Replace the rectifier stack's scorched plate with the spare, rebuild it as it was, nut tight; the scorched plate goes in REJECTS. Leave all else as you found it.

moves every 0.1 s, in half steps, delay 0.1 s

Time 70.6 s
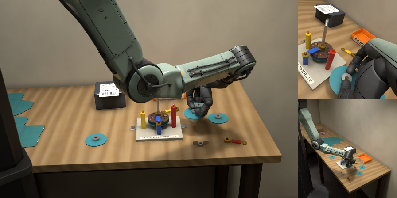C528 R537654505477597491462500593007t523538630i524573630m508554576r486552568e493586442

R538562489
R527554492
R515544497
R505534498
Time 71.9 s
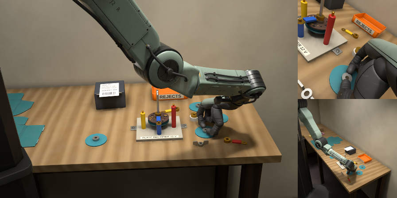C528 R544669503478597491462500593007t524537629i524574630m508554576r486552568e503580446

Ri500502500
Rt500495501i499504500
Rt499493500i499507500m500499505r500498505
Rt498494501i499505500m500498509r500497508
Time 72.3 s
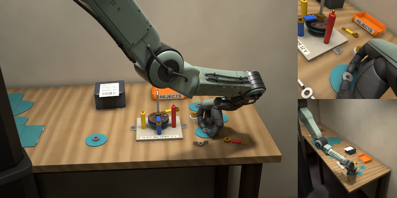C528 R544670503478597491462500593012t524534629i523577630m508554576r486552568e503580446

Rt498496500m500498509r500497508
R500492500m500500509r500499508
R500474500t499501500i500499500r500500504
R502458501t501506499i501495499m500501501r500500501
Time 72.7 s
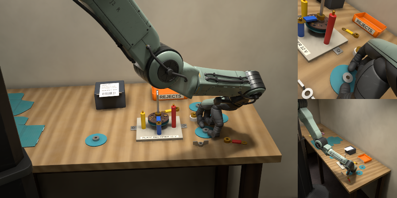C528 R544668503478597491462500593018t522529629i523581630m508552588r486548578e501581445

R500454500t500501500i500500501m500500501r500500501
R498464499t500501500i500501500
R500482500
Ri500501500
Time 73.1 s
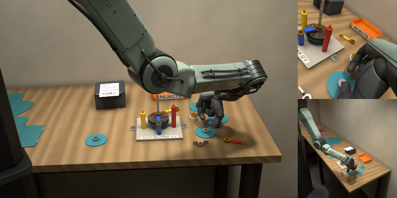C528 R544660503479597491462500593015t522532629i523580630m508552589r486549580e499583444

hold
hold
Rt500499501i500501502
Rt501494508i499508510m499501509
